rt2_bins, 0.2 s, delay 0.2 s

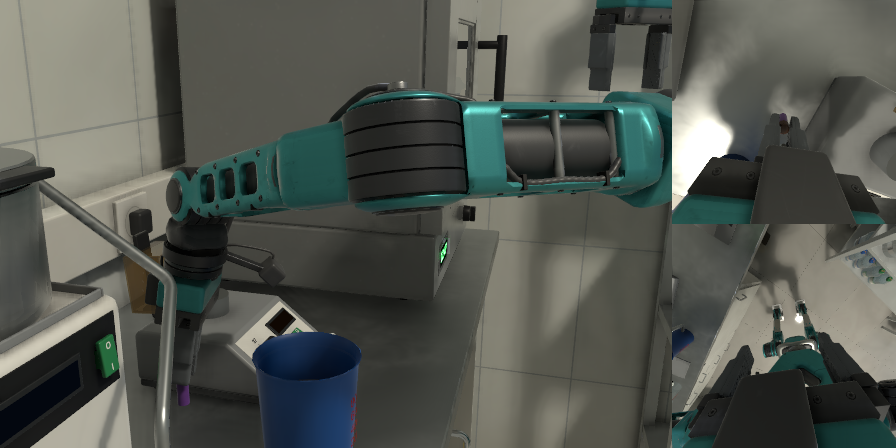R 283 22 387, 0 0 -100, 0 -100 0, 94. L 356 636 74, 9 15 -98, 86 -51 0, 15. Camera -340 798 433, 85 -45 -26, -47 -88 0

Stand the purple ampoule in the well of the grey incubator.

0 128 128 128 128 128 128 0 149 116 154 126 128 115 225
